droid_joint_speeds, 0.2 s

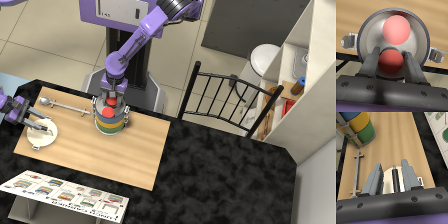R joints 74 61 81 82 128 66 -114, 530 -225 876, 4 81 -59, 100 -5 0, 38. L joints 144 -8 38 123 102 29 88, 393 28 911, 26 -2 -96, -6 -100 0, 48. Torso joints 766. Base. Camera 1149 201 2426, -45 3 -89, -18 98 12

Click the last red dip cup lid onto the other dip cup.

[0.00, 0.01, 0.00, 0.02, 0.00, -0.01, 0.01, 0.60, 0.01, 0.00, 0.00, 0.01, 0.00, 0.00, 0.01, 0.56, -0.001, 0.000, 0.000, 0.00]
